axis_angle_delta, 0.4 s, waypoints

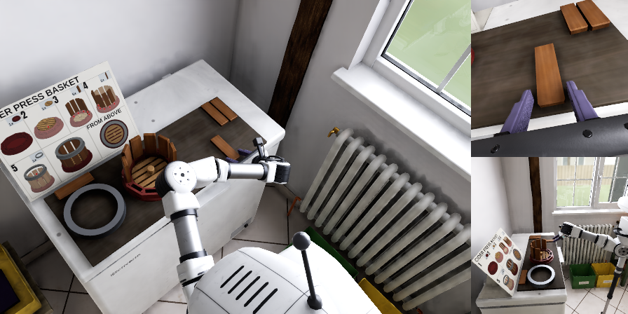R 696 -396 29, 83 13 -55, 15 -99 0, 50. Base. Camera 109 158 1167, 42 -40 -82, -57 -82 11

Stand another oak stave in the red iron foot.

position: 0.0 0.0 0.0; rotation: -0.43 -0.51 -0.75 0.1; gripper: 2.6
base: 0.0 0.0 0.0
